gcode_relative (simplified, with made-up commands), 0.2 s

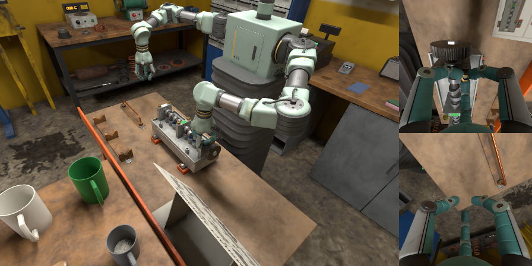R 377 -452 200, 0 0 -100, 50 -86 0, 27, tips 0 -22 147, 18 11 147, -19 10 147. L 446 133 165, 0 0 -100, 84 54 0, 9, tips 0 13 131, 11 -6 131, -10 -6 131. Base. Camera 885 609 780, -50 -57 -65, -77 63 5

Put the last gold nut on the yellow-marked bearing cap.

T1 G91 G1 X0.0 Y0.0 Z0.0 A0.0 B0.0 C0.0 S27.7
T2 G91 G1 X0.0 Y0.0 Z0.0 A0.0 B0.0 C0.0 S10.4
T2 M100 (thumb) 0.0 6.0 2.1
T2 M100 (index) 7.0 -5.1 4.1
T2 M100 (middle) -6.2 -4.1 3.3
